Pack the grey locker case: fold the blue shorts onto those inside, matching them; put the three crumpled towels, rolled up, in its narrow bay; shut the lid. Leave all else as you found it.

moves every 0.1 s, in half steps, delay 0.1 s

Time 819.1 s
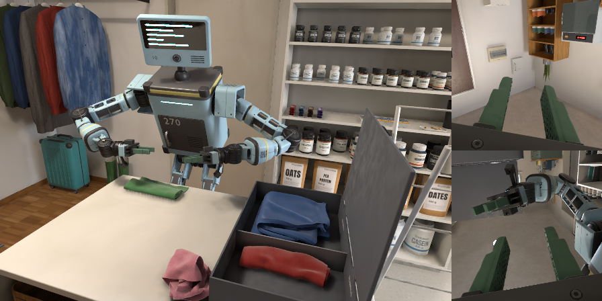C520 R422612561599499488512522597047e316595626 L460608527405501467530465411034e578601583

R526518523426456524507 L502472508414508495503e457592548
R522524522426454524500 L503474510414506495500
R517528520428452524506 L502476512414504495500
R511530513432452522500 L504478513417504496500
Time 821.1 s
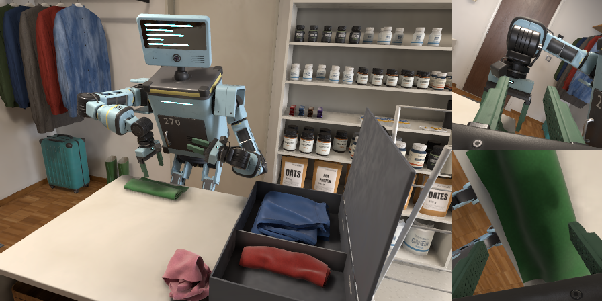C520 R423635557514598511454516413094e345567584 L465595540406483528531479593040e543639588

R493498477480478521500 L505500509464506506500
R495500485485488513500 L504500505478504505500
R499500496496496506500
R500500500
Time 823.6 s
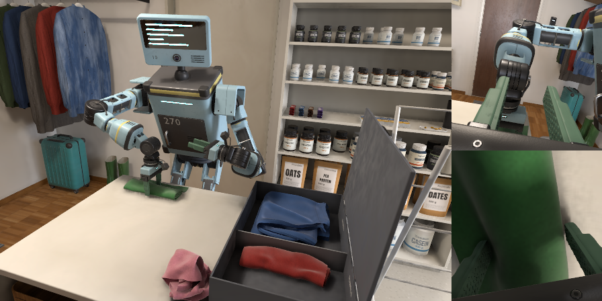C520 R422658552500600500465500406083e354575579 L466595541407486535535500594040e540639585

hold
R500500500500500500496
hold
R500500500500500500496
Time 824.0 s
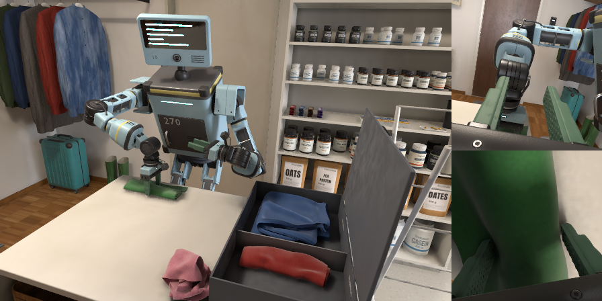C520 R422658552500600500465500406075e354575579 L466595541407486535535500594040e540639585

hold
R500500500500500500497
hold
R500500500500500500496
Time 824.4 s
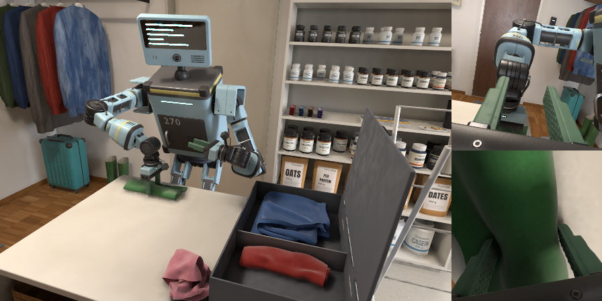C520 R422658552500600500465500406068e354575579 L466595541407486535535500594040e540639585

hold
R499500498500500500496
hold
R500500500500500500496
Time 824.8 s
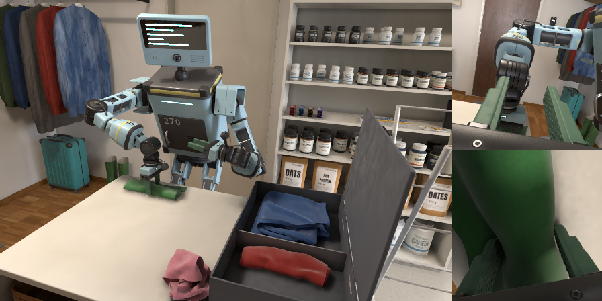C520 R422658552500600500465500406060e354575579 L466595541407486535535500594040e540639585

hold
hold
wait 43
R500500500500500500496
hold
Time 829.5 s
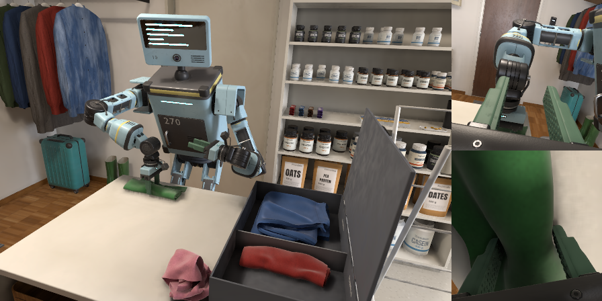C520 R422658552500600500465500406056e354575579 L466595541407486535535500594040e540639585

R499500498500500500496
hold
R500500500500500500496
hold
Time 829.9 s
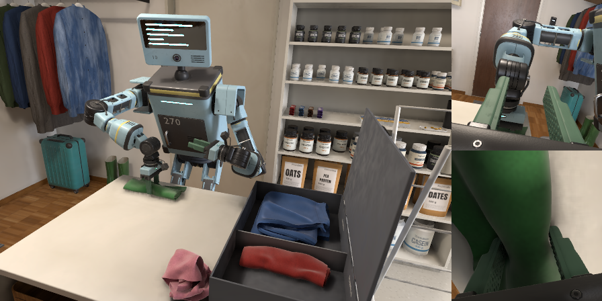C520 R421658552500600500465500406044e354575579 L466595541407486535535500594040e540639585

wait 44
R500500500500500500496
hold
R499500498
R499500498500500500496
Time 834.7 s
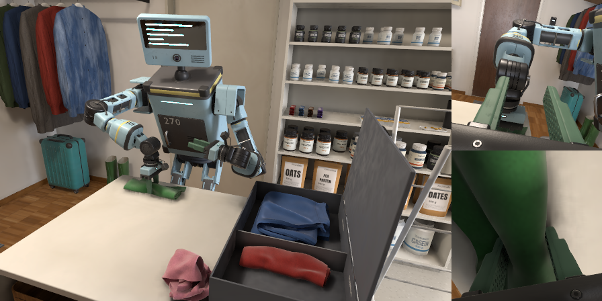C520 R422658552500600500465500406041e354575579 L466595541407486535535500594040e540639585

hold
R500502500500500500496
hold
hold
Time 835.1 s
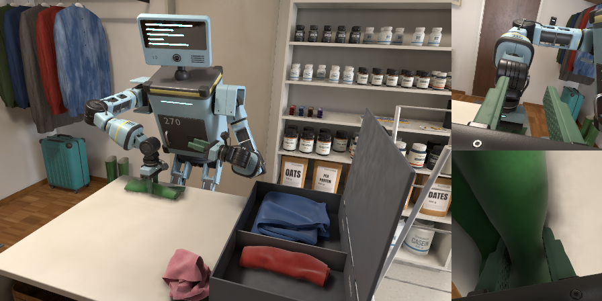C520 R421658552500600500465500406034e354575579 L466595541407486535535500594040e540639585

R500500500500500500496
hold
R499500498498500501496
hold
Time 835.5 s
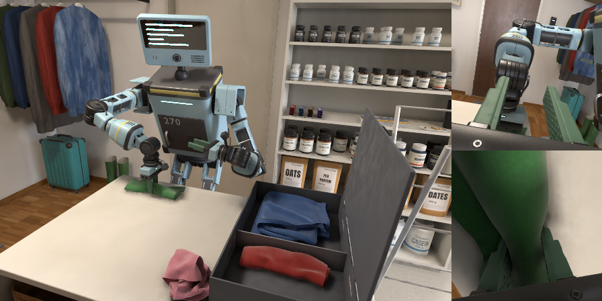C520 R421658552500600500465500406031e354575579 L466595541407486535535500594040e540639585

R500500500500500500497
hold
R499502498
R499502498500500500496
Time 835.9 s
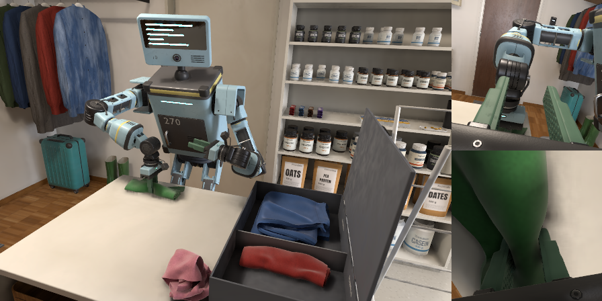C520 R421658552500600500465500406026e354575579 L466595541407486535535500594040e540639585

hold
R499502498500500500496
hold
hold
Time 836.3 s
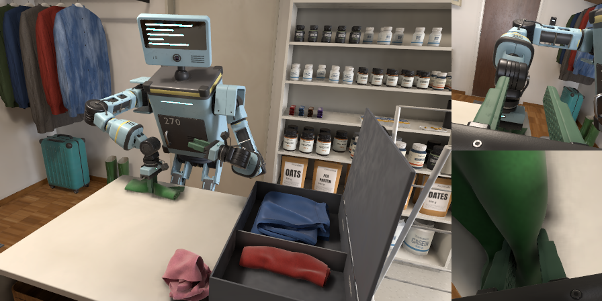C520 R421658552500600500465500406022e354575579 L466595541407486535535500594040e540639585

hold
R499502498500500500496
hold
hold
hold
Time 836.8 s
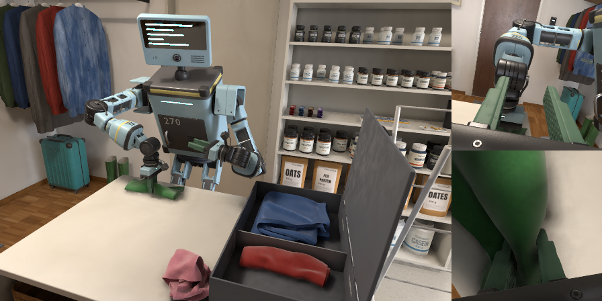C520 R421658552500600500465500406021e354575579 L466595541407486535535500594040e540639585

hold
R497486499
R497468499
R499462498498500501496
R500462500
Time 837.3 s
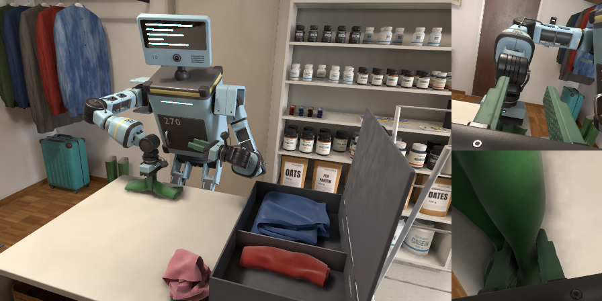C520 R421654551500600500465500406021e353573580 L466595541407486535535500594040e540639585

R498460501
R498460501500502500496
R496460501500504500500
R494460502500506500500
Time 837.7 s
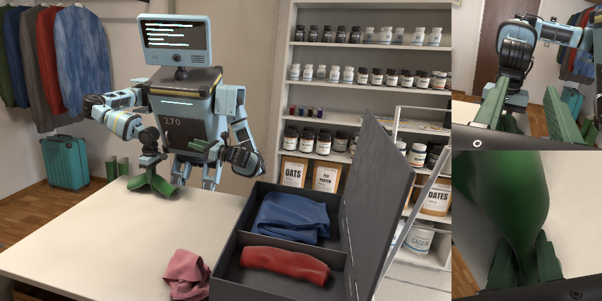C520 R421645551500600499464499407019e352568580 L466595541407486535535500594040e540639585

R491458499500510500500
R487458500500510500500
R482456502500510500500e481466513
R477456499500512500500
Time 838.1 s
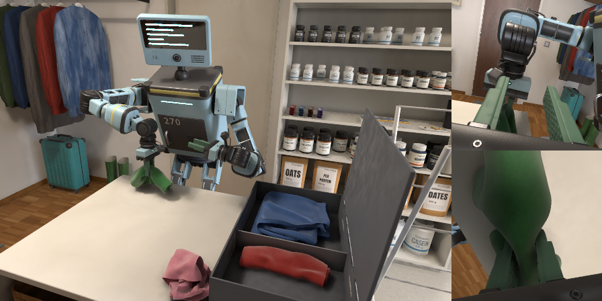C520 R419636552500600499459499409019e349563582 L466595541407486535535500594040e540639585

R475456500502512499500
R473456501502512499500
R470456499500512500500
R468458500501512502500
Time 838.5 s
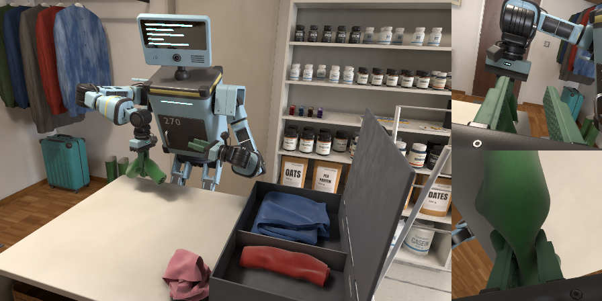C520 R413626552500600500451500413019e344557585 L466595541407486535535500594040e540639586

R468460500500514500500
R469462502500516500500
R466462500500518500500
R466464500500520500500
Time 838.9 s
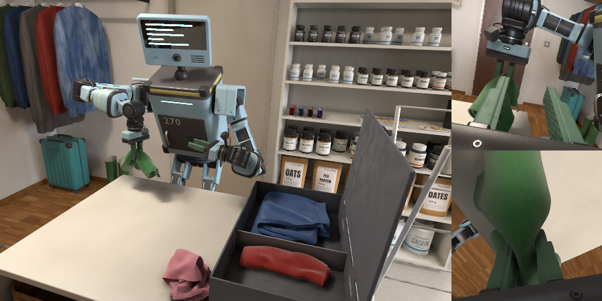C520 R406617552500600499442499419019e339552590 L466595541407486535535500594040e540639585

R466466500500520500500
R465466501500520500500
R463468502500520500500
R463470502500520500500
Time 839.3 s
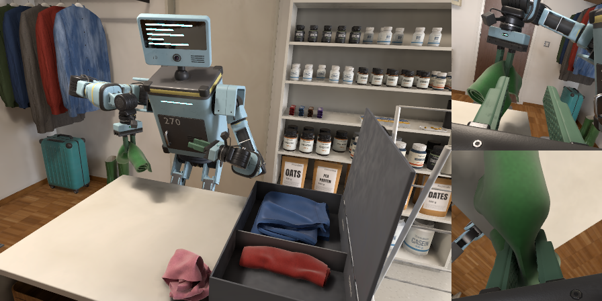C520 R398610552500600499431499428019e334549595 L466595541407486535535500594040e540639585

R462472500501518502500
R462472500501518502500e481482525
R463476502502518499500e481486525
R463476502500518500500e482488527
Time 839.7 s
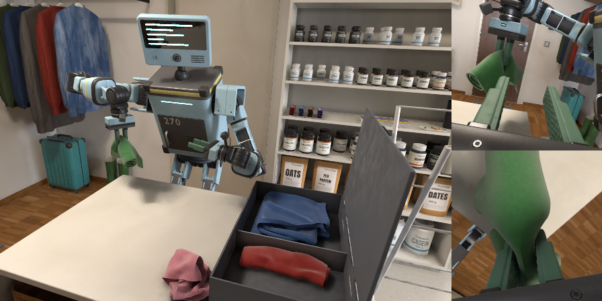C520 R390604552500600499421499438019e329546601 L466596541407486535535500594040e540639585

R463478502500516500506
R463480502500516500500
R462480500500516500500
R462482500500516500500
